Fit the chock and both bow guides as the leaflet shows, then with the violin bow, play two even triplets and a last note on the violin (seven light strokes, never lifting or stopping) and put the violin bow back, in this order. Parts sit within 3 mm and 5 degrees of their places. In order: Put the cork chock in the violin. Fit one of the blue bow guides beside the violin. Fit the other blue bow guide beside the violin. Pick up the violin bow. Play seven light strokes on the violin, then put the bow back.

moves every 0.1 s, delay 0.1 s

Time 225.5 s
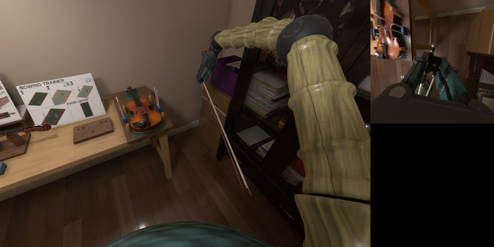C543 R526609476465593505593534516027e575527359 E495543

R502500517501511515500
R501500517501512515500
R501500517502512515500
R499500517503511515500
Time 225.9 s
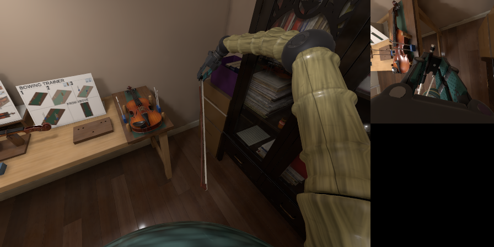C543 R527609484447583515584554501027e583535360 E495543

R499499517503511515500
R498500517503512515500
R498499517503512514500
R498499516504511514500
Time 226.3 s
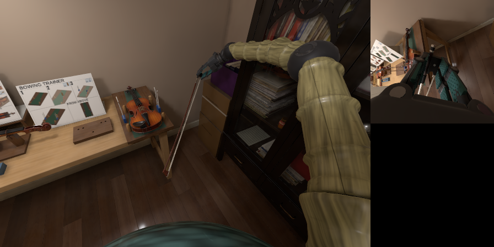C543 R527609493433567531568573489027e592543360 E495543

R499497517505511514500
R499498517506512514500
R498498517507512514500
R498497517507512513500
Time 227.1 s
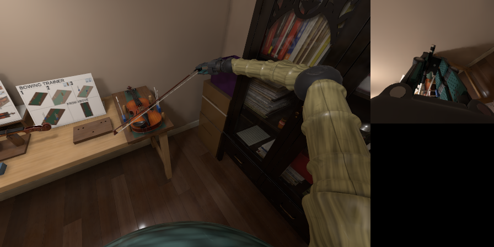C543 R527607508431533565533594487027e603558359 E495543

R503493515509514510500
R504492514508514510500
R505491511508513509500
R506491508507511507500
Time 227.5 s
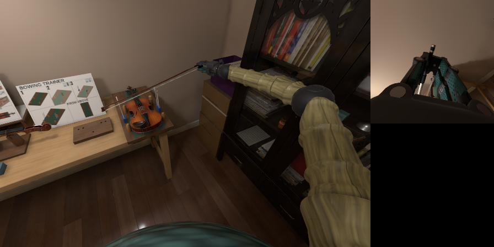C543 R529605514444515581517598493027e608575359 E495543

R505493505505508505500
R503494503504506503500
R501496501502504502500
R499498500
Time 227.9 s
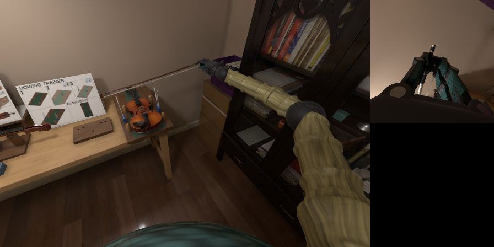C543 R532603517453507588511599498027e609590357 E495543

hold
hold
R499499499500500501500
hold
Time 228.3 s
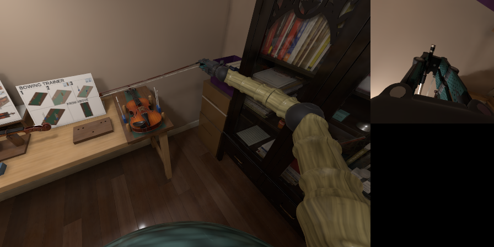C543 R532603517454506588511599499027e609592357 E495543

R499502500
R499509500
R498519499
R498529499
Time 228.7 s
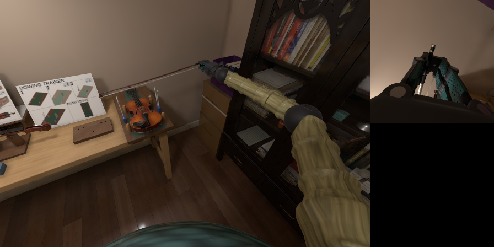C543 R531606517453506588510599498027e609593357 E495543

R498537499
R498541498501500501500
R497541498
R497537498
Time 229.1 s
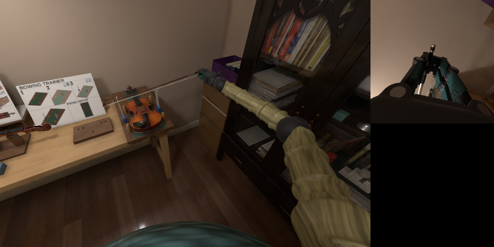C543 R530625516453506588510599499027e604611355 E495543

R498531498
R498522499
R499516499
R499512499
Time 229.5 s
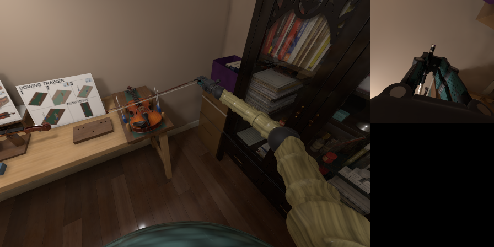C543 R530636516453505588510599499027e601620353 E495543

R499509499
R499507500
R499506500
R499504500
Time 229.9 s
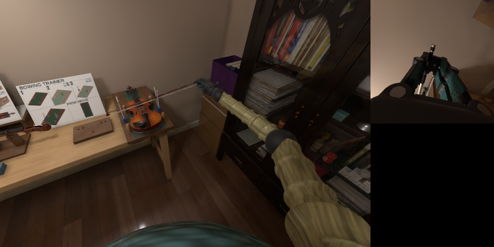C543 R530639516453505588510600499027e599623353 E495543

R500502499
R500501499
hold
R499499500
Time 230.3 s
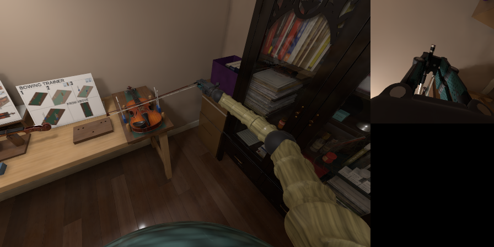C543 R530640516453505588509600499027e599624353 E495543

R499499500500500499500
hold
hold
R493503496
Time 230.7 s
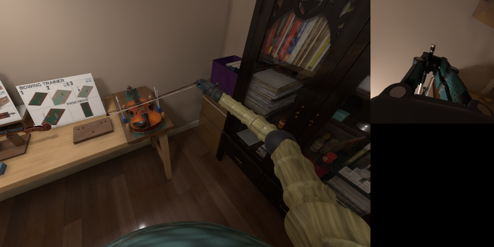C543 R530640516453506588510600499027e599623353 E495543

R485505492
R473505486501500499500
R464504481
R458504478
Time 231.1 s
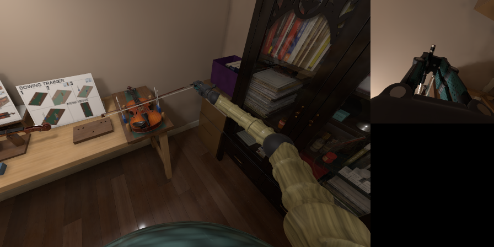C543 R519642510454506588509600498027e597630351 E495543

R458503477
R461502479
R469502484
R493501497
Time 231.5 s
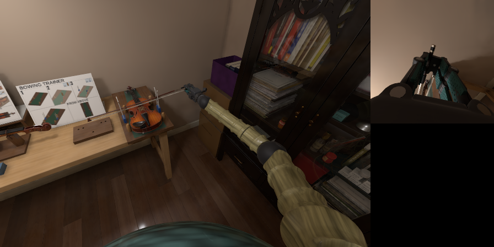C543 R504643502454506589509600498027e594636349 E495543

R518499510
R535497518
R539497521
R540497522
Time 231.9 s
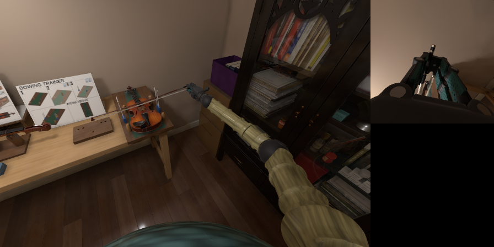C543 R512643507453505588509600499027e595634349 E495543

R539496521
R536496518
R528497514501501497500
R504500502
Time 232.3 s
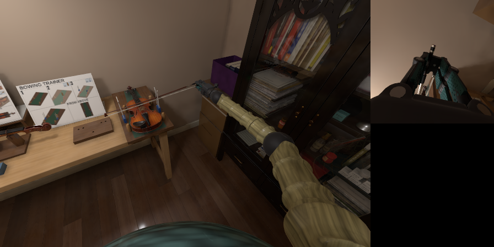C543 R529642515453505588509600499027e598626352 E495543

R480501490
R465502482
R461503479501500498500
R459504478
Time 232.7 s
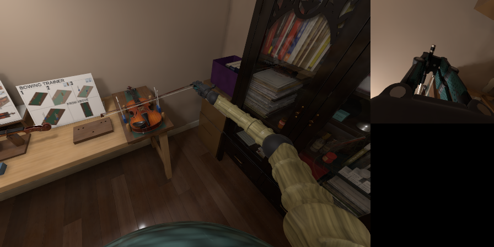C543 R518642510454506589510600498027e597630351 E495543

R459504478
R462502480
R471502485
R495501497
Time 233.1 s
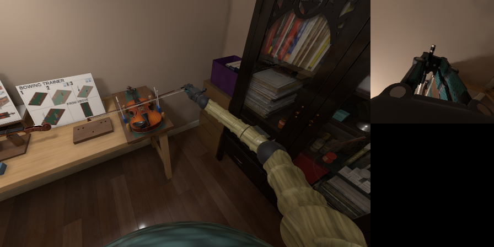C543 R504643502454506589510600498027e594636349 E495543

R518500510
R534497518
R539497520
R541496521
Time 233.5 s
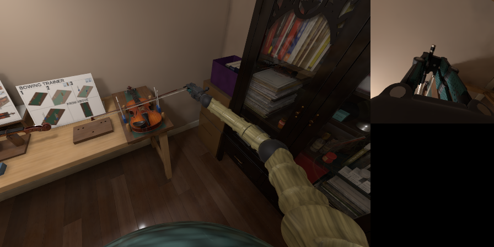C543 R514643508453505588509600499027e596632350 E495543

R539497521
R535497519
R527498515
R504499502
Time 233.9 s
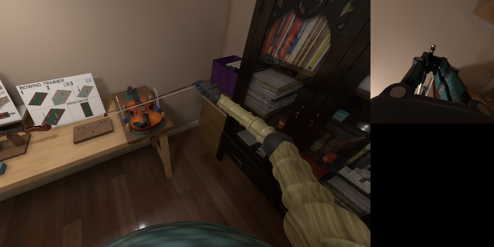C543 R529642515453505588509600499027e598626352 E495543

R481501489
R466502482
R460503479
R458503478
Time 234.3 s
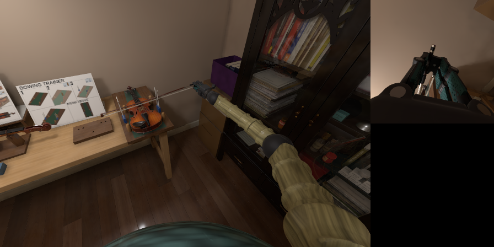C543 R520642511454506589510600498027e598628351 E495543

R459503478
R463502480
R472503485
R495501498
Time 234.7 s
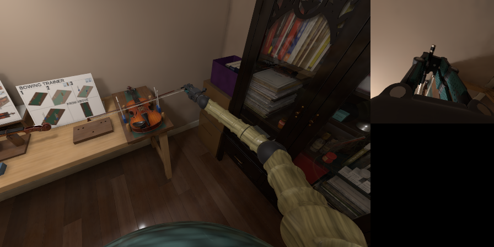C543 R504643502454506589509600498027e594636349 E495543

R518499510
R534497518
R539497520
R540496522
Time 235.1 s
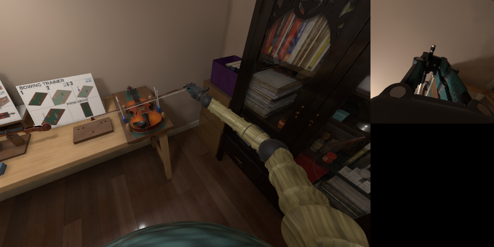C543 R512643507453505588509600499027e595634349 E495543

R539497521
R536497519
R528498514
R504499502
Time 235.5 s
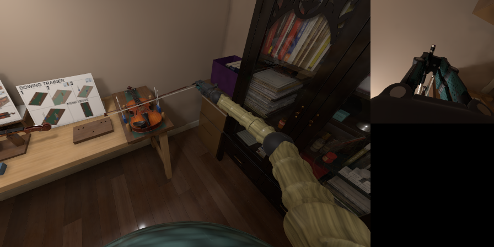C543 R529642516453505588509600499027e598626352 E495543

R480501490
R465502482
R460503479
R459503478
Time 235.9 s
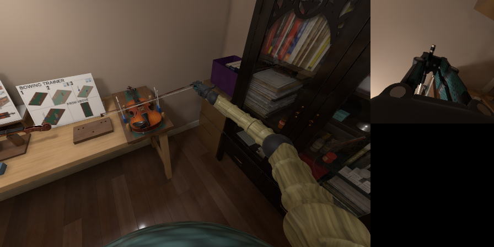C543 R520642511454506589510600498027e598628351 E495543

R460503478
R463502480e488520494
R469501484e489516495
R482490491
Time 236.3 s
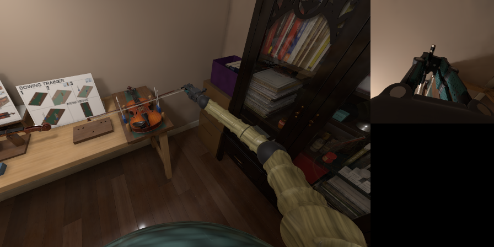C543 R504643502454506589510600498027e594636349 E495543

R494476497
R504461502
R510455505
R522458511
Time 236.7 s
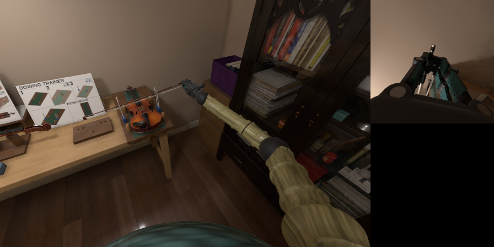C543 R502631502454505589511599500027e595632350 E495543

R531465517
R537470520
R539471520
R536473519
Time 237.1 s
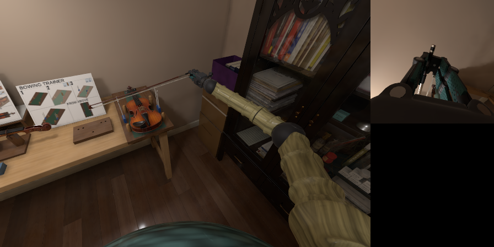C543 R516616509454505588511599500027e604614354 E495543

R533475517
R526480514
R521485511
R512491506
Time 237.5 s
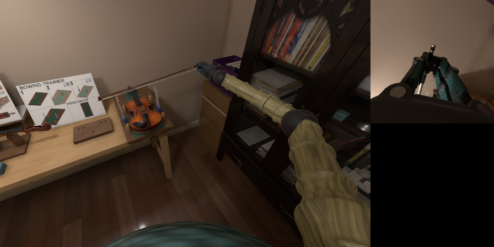C543 R530607516454505588511599500027e608599356 E495543

hold
hold
R499500500499500501500
hold
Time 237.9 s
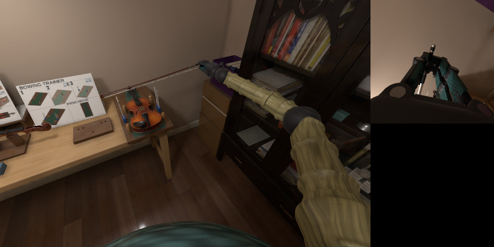C543 R532605517454506589511599499027e609595357 E495543

R499499499500500501500
hold
hold
hold
